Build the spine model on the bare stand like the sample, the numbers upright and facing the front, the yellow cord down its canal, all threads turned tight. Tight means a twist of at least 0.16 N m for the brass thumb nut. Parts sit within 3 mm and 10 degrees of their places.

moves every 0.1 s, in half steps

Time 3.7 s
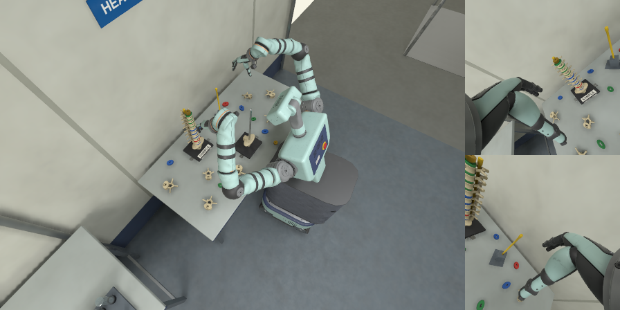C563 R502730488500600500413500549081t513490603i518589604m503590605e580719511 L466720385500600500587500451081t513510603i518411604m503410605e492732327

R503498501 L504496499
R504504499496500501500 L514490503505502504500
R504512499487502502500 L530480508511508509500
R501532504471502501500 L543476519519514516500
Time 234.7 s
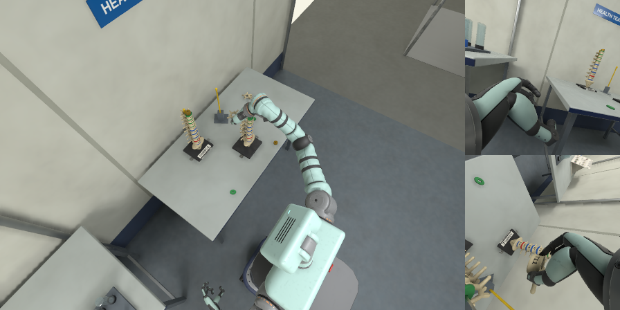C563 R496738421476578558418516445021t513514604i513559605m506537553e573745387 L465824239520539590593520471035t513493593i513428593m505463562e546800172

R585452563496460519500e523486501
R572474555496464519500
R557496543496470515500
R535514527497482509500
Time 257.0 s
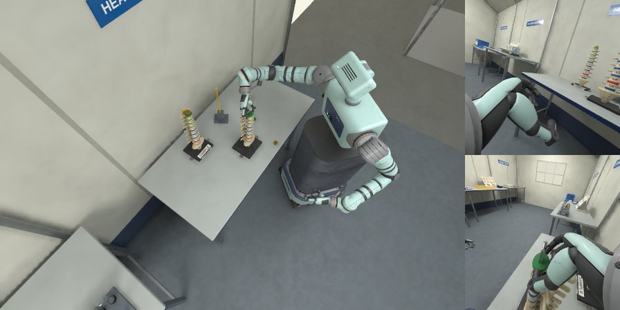C563 R513755436546581464440498420022t514515591i513563592m505538553e545761518 L594824353444539573582520553035t513493593i513428593m505463562e697800372

Rt500498500i500502500
Rt500497500i500502500
Rt498494500i499506500m500500501
Rt499493502i499508502m500499505
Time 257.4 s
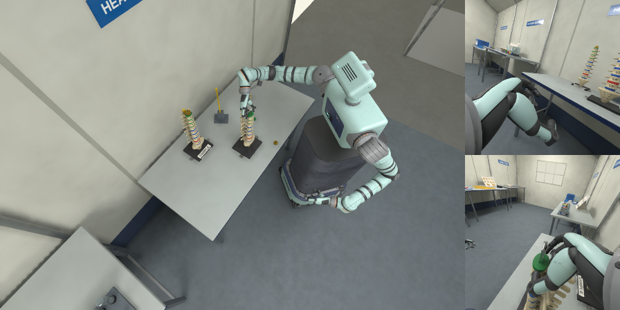C563 R513755436546581464440498420029t513511591i513567592m505538554e545761518 L594824353444539573582520553035t513493593i513428593m505463562e697800372

Rm500499506
Rm500499506
Rm500500505
hold
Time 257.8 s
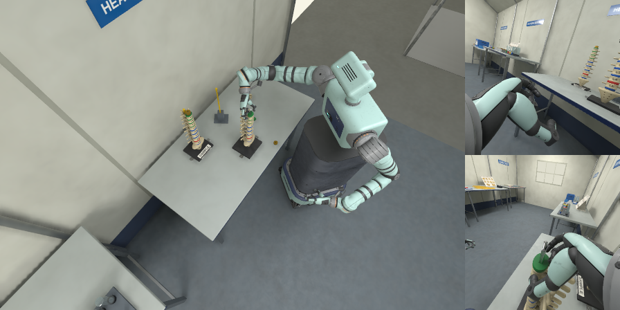C563 R513755436546581464440498420034t513507593i512572594m505536561e545761518 L594824353444539573582520553035t513493593i513428593m505463562e697800372

R501494502
R496484505
R487472514499502503500
R478458525498508508500
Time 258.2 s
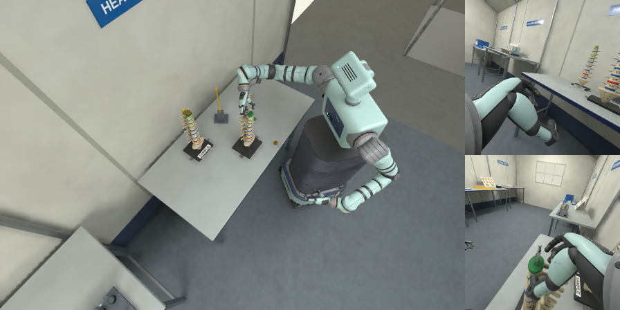C563 R511751438545582463439497421035t513507593i512572594m505537562e545759518 L594824353444539573582520553035t513493593i513428593m505463562e697800372

R470450538497514514500
R470458562497518524500
R472476585499522530500e529506553
R480502594501518526500e539520556
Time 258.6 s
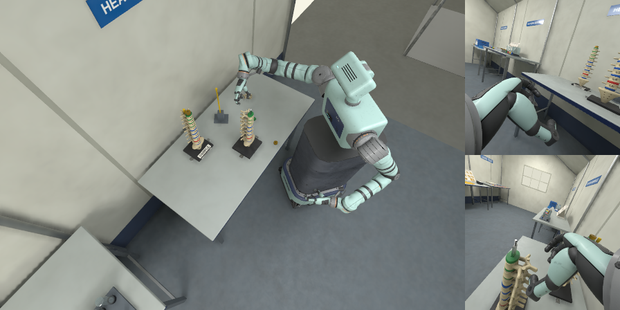C563 R503745452524587457430484430035t513507593i512572594m505537562e548756526 L594824353444539573582520553035t513493593i513428593m505463562e697800372

R491522589504510519500e544526552
R498528574505504514500e540524543
R501528558506502508500e532520532
R503522539505500504500
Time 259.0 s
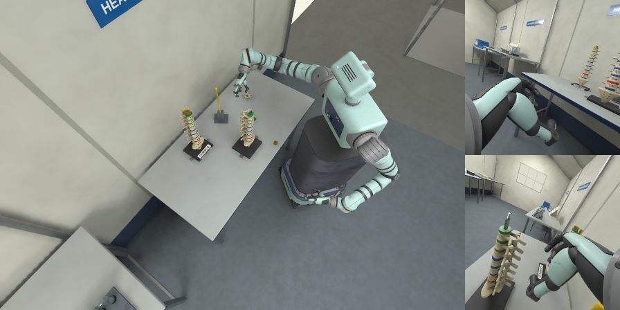C563 R502751468514590459430480432035t513507593i512572594m505537562e557761536 L594824353444539573582520553035t513493593i513428593m505463562e697801372

R504512527504500502500
R504504512
hold
hold
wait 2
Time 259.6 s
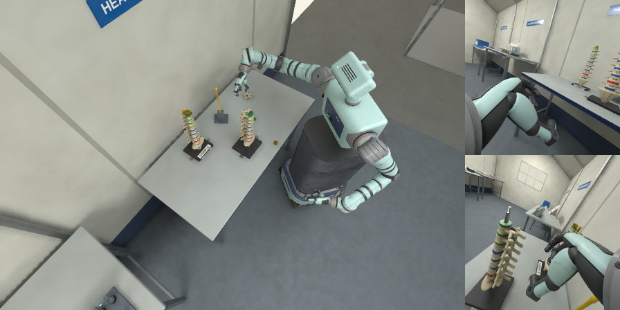C563 R502753470513591460430480432035t513507593i512572594m505537562e559762538 L594824353444539573582520553035t513493593i513428593m505463562e697800372

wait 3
Rt500500501i500500502
Rt502497505i500504506
Rt502492510i500511510
Rt500486509i500514508
Rt501486505i501511504
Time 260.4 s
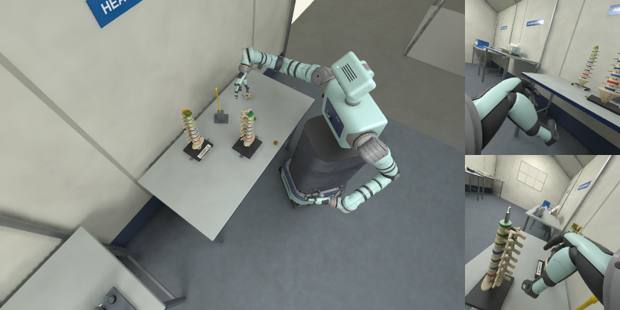C563 R502753470513591460430480432052t514496603i512586604m505537562e559762538 L594824353444539573582520553035t513493593i513428593m505463562e697800372

Rt500491502
Rt499497500
Rt498498500
hold
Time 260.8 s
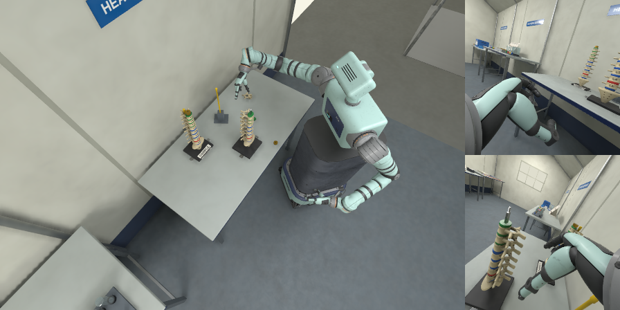C563 R502753470513591460430480432060t513490603i513589604m505537562e559762538 L594824353444539573582520553035t513493593i513428593m505463562e697800372

R502502506501498502500t500507501i500495501
R503512522502498503500t500512501i500490501
R506524540503498505500t500513501i500489501
R507536556503496505500i500487500
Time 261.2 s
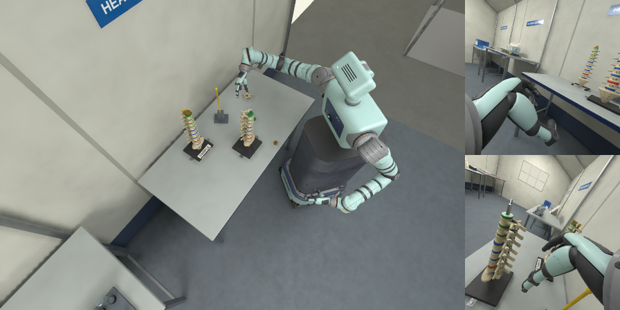C563 R502757477512592461431479430043t513502606i513578605m505537562e562764540 L594824353444539573582520553035t513493593i513428593m505463562e697800372

R510550571506494505500t500506499i500495500e539532522
R514564583508492504500t500503498i500495500e545536523
R515572589509490503500t500498500i500496500e546534521
R517576591511488502500t500504501i500490500m500500499e544528518
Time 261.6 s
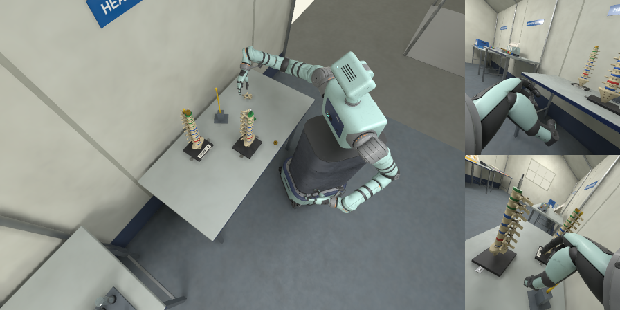C563 R504770493511593466436480426036t513505605i513571605m505537562e572772546 L594824353444539573582520553035t513493593i513428593m505463562e697801372

R518576590511486502500t499500500i499500500m500500501e539524514
R519578587512484499500t500507500i500496500m500500499e533522509
R519582584512484499500t500497499i500504500m500500501
R521584583512484499500t500498500i500502500
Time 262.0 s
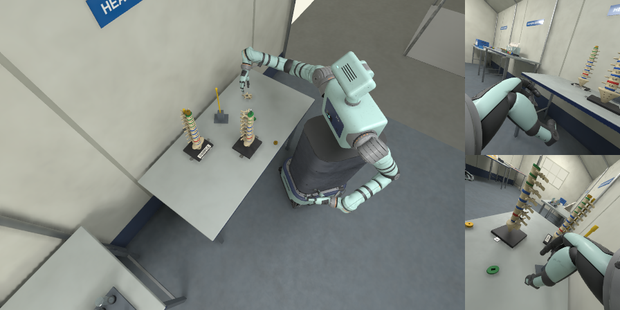C563 R508788512513596474445485418031t513508605i513567605m505537562e580777548 L594824353444539573582520553035t513493593i513428593m505463562e697801372

R523584582512482499500t500500499i500503500
R523584579513482498500t500502500
R522584575513482498500
R522584570513480498500
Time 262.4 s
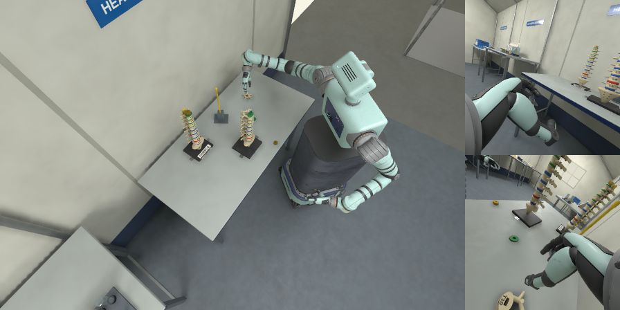C563 R513807530517597483456492411033t513508605i513570605m505537563e583780548 L594824353444539573582520553035t513493593i513428593m505463562e697801372

R521578558512482499500e491516484
R516564545509486499500e490516482
R513550530509490499500
R510536518507494500500
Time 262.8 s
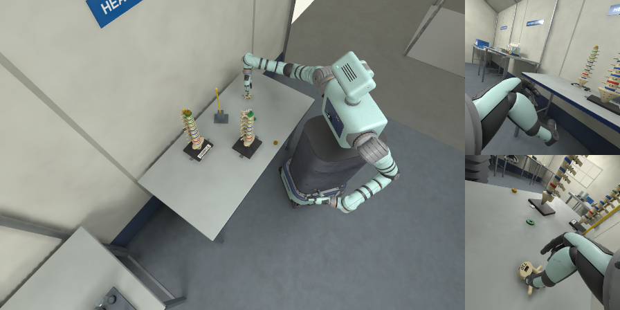C563 R516824542519598492466499406033t513508605i513570605m505537563e581783545 L594824353444539573582520553035t513493593i513428593m505463562e697801372

R506520508
R503506501
hold
hold
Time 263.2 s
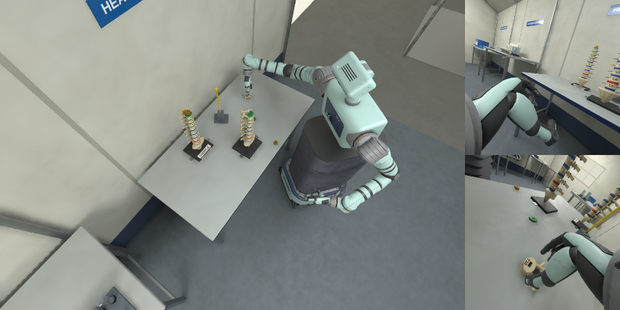C563 R517826542519598493467499406033t513508605i513570605m505537563e581784545 L594824353444539573582520553035t513493593i513428593m505463562e697801372

R503512493502498499500t500502500i500498500
R504530488502496499500t500504500i500495500
R503536486
R504536488t500504500i500495500
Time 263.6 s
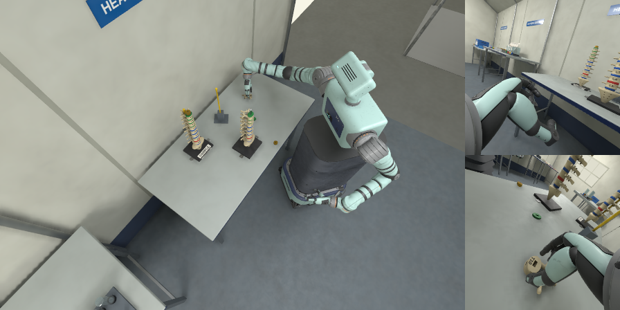C563 R517833540520598494468500405028t513511605i513566605m505537563e581786542 L594824353444539573582520553035t513493593i513428593m505463562e697801372

R504528492t500504500i500495500
R504516495t500504500i500495500
Rt500504500i500495500
R502498499500500500500t500505500i500495500
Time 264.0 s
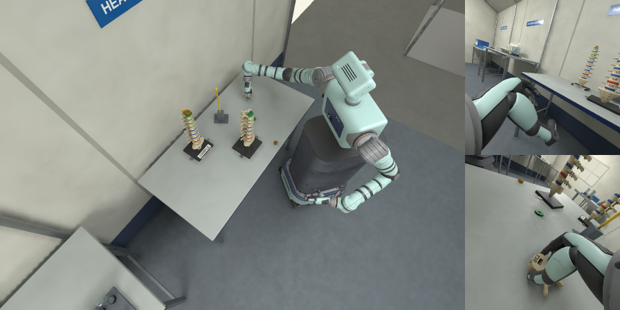C563 R517837539520598494468500405021t513515605i513561606m505537563e581788541 L594824353444539573582520553035t513493593i513428593m505463562e697801372

Ri500494500
Rt500505499i501494499m500500499
Rt500511498i501489497m500500497
R503496501t501517496i502484495
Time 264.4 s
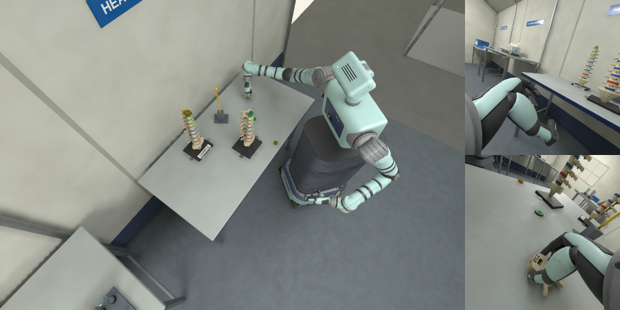C563 R517837539520598493468500405019t513516605i513558605m506537561e581788541 L594824353444539573582520553035t513493593i513428593m505463562e697801372

Rm500500497
Rt501518495i502483495m500500497
Rt501518496
Rm500500497
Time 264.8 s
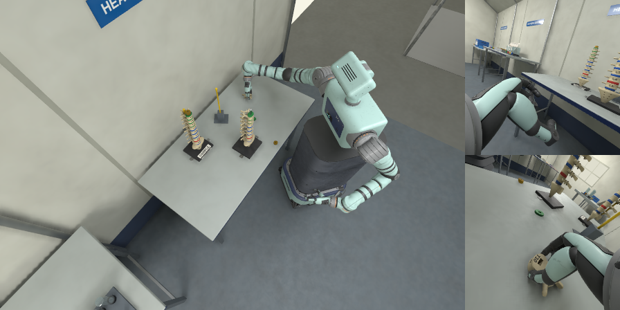C563 R517837540520598494468500405018t513517604i512558605m506537558e581788541 L594824353444539573582520553035t513493593i513428593m505463562e697801372

R502494499
R502482496
R502468492m500500498
R498454472502504499500
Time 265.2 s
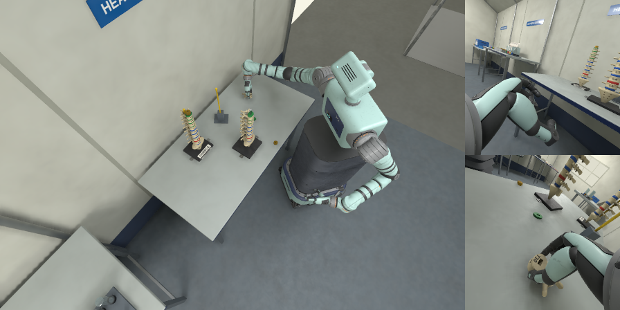C563 R517832538520598494468501405018t513517604i512558605m506537555e582787542 L594824353444539573582520553035t513493593i513428593m505463562e697801372

R495442447502506496500
R496432425501508494500m500501498e507496507
R493424410502512492500e501494504
R493424402502514492500
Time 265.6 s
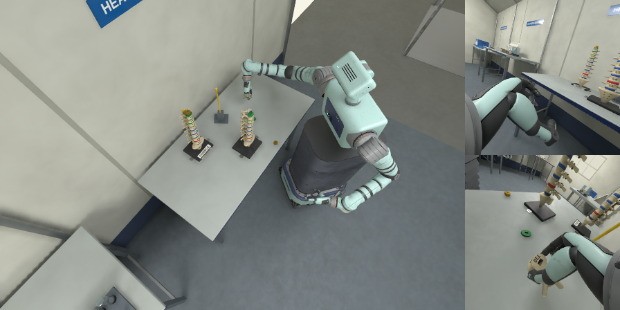C563 R516818521524597495461505408019t513517604i512558605m506538553e583786544 L594824353444539573582520553035t513493593i513428593m505463562e697800372

R493424402502514492500
R493422402502514492500
R493422402500516490500
R494422404499516491500e457470491
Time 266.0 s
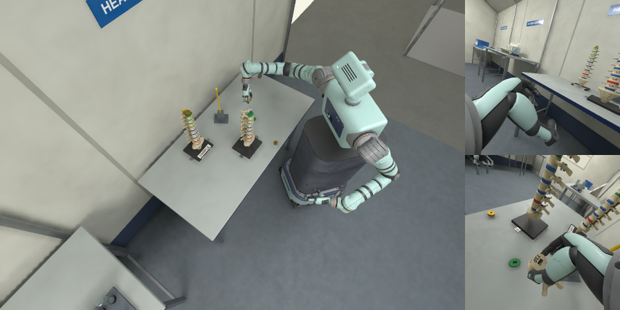C563 R514802500530595494452510413019t513517604i512558605m506538553e578780545 L594824353444539573582520553035t513493593i513428593m505463562e697801372

R496420406499516491500e453468484
R496420410500518490500e450462484
R496424417500518490500
R497434432499516491500
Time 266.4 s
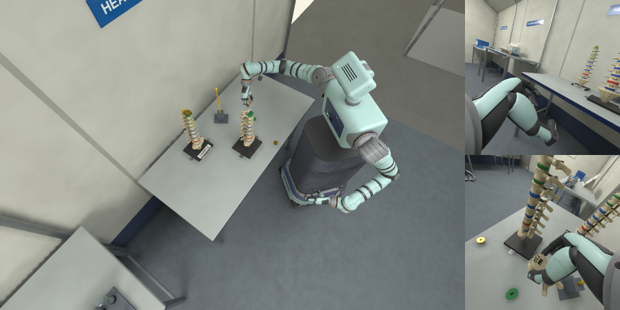C563 R513786482536593491442515420019t513517604i512558605m506538553e567772542 L594824353444539573582520553035t513493593i513428593m505463562e697800372

R497442446499514491500
R498456462498510494500
R502468474498506497500
hold
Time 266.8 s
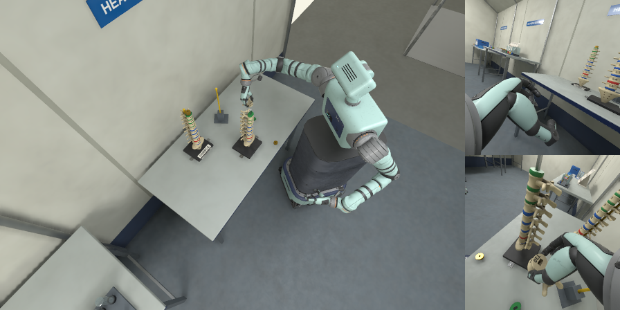C563 R513778474539591488438517424019t513517604i512558605m506538553e561765540 L594824353444539573582520553035t513493593i513428593m505463562e697800372

hold
hold
R502496499
R502494499 L502496499
R503484501t500518496e503472508 L502488499e505488489
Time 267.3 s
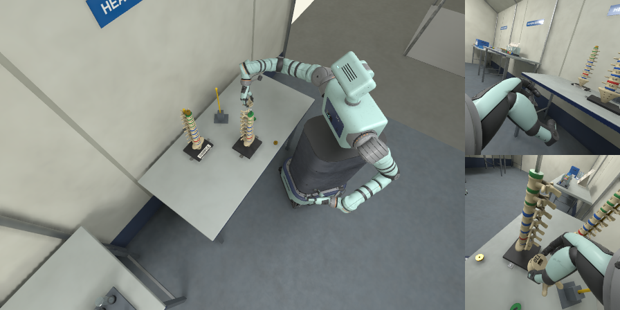C563 R513778474539591488438517423019t513517604i512558605m506538553e561765539 L594824353444539573582520553035t513493593i513428593m505463562e697800372

R504470499501500502500e509436516 L502472499e510472479
R506454501e512416514 L503458501499500503500e513458476
R506444501e511414509 L503448501e513452476
R503442501e508420504 L502444499e513452476
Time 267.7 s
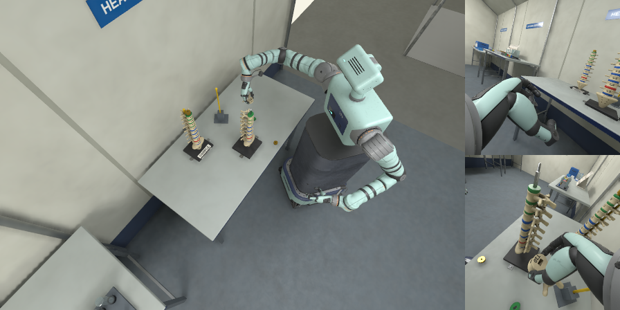C563 R514770474539591488438517424019t512517604i512558605m506538553e563748543 L593817353443538573582522553035t513493593i513428593m505463562e700792367

R500452500e507436500 L502452499e509458482
R499460498e506448498 L502460499e505462487
R502464499e506452498 L500464500e505464489
R502460499e506452498 L501462502e505462489
